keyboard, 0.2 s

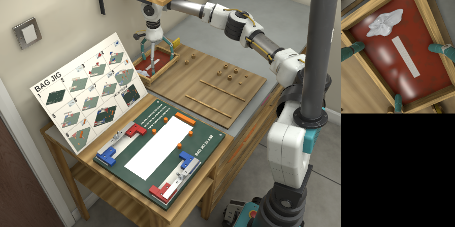R -77 957 1208, 1 100 -1, 12 1 99, 138, tips 0 -78 199, 61 36 200, -66 39 200. Base. Camera 1004, -1 73 68, 100 1 0

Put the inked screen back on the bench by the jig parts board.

> r1 z37 middle -1 0 0
